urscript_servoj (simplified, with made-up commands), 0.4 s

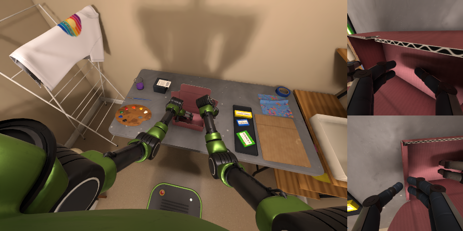R joints -18 26 70 -38 -95 -68, 656 -113 855, 27 7 -96, 4 100 8, 8, tips 0 -13 146, 12 12 147, -12 12 147. L joints -12 28 56 -4 -69 -81, 659 18 796, 15 -64 -76, 21 77 -60, 39, tips 0 28 146, 12 -27 146, -12 -28 146. Torso joints 656. Base. Camera 100 15 1650, 54 12 -83, 21 -98 0
right: servoj([-0.3056, 0.4565, 1.2139, -0.6681, -1.6539, -1.1820])
right: rq_move(238)
right: set_thumb([0.000, -0.013, 0.146])
right: set_index([0.012, 0.012, 0.147])
right: set_middle([-0.012, 0.012, 0.147])
left: servoj([-0.2123, 0.4842, 0.9718, -0.0613, -1.2112, -1.4179])
left: rq_move(177)
left: set_thumb([0.000, 0.028, 0.146])
left: set_index([0.012, -0.027, 0.146])
left: set_middle([-0.012, -0.028, 0.146])
set_torso([0.656])
set_base([0.000, 0.000, 0.0000])

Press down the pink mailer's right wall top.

right: servoj([-0.3047, 0.4647, 1.1582, -0.6651, -1.6177, -1.1544])
right: rq_move(239)
left: servoj([-0.2117, 0.4957, 0.9245, -0.0538, -1.1823, -1.4210])
left: rq_move(135)
left: set_thumb([0.000, 0.049, 0.148])
set_torso([0.655])
set_base([0.000, 0.000, 0.0003])
